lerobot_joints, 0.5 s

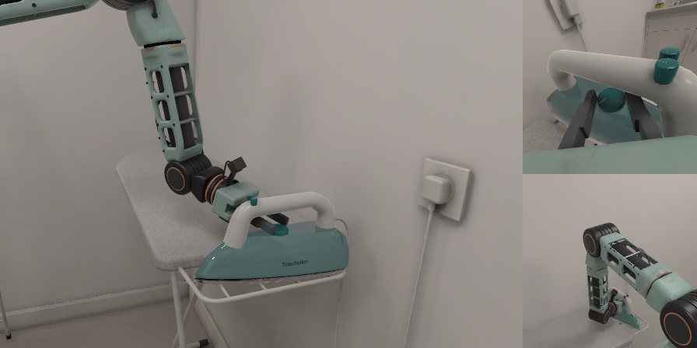R joints 40 64 -3 104 -115 68 -10, 349 -552 947, -21 -94 -25, -98 22 0, 39. Torso joints 257. Camera -284 -718 1210, 92 31 -25, 33 -94 6
{"j1.pos": 39.8, "j2.pos": 64.2, "j3.pos": -2.9, "j4.pos": 104.2, "j5.pos": -115.0, "j6.pos": 67.7, "j7.pos": -9.7, "grip.pos": 49, "t1.pos": 256.8}

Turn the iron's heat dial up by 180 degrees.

{"j1.pos": 40.2, "j2.pos": 68.3, "j3.pos": 0.7, "j4.pos": 89.3, "j5.pos": -90.5, "j6.pos": 74.5, "j7.pos": -23.3, "grip.pos": 37, "t1.pos": 256.8}
